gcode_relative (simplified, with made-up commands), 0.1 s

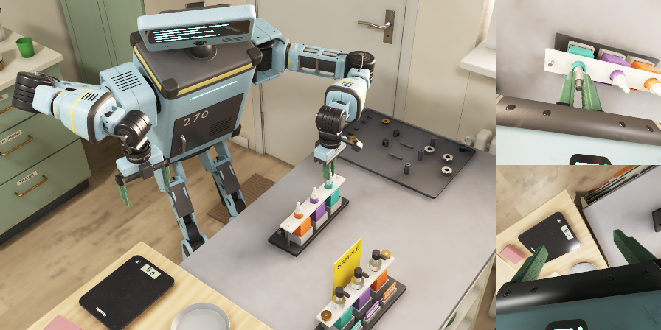R 403 -362 324, 0 0 -100, 0 100 0, 110. L 487 200 155, 0 -1 -100, 30 -95 1, 13. Base. Camera 1575 -738 1362, -67 40 -63, 55 83 -6

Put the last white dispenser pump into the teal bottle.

T2 G91 G1 X0.1 Y-0.1 Z-7.4 A0.0 B0.0 C0.0 S0.0
